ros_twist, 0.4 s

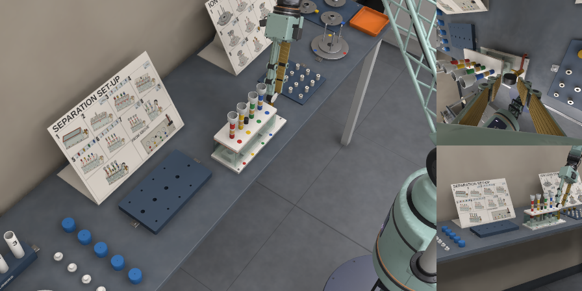R 672 -126 137, -23 52 -82, -1 -85 -53, 50. Camera 30 1064 1492, 37 -50 -78, -80 -60 1

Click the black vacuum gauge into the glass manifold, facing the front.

twist: {linear: {x: 0.018, y: -0.037, z: 0.163}, angular: {x: 0.00, y: 0.00, z: 0.00}}
gripper: {position: 0.050}
